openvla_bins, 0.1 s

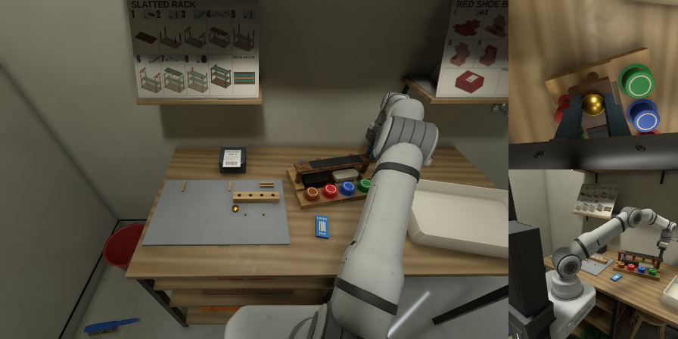R 477 -62 906, 0 72 69, -1 69 -72, 25. Base. Head 0 44. Camera 733, 0 -72 -69

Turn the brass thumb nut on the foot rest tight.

128 128 128 129 135 134 35 128 128 128 128 128
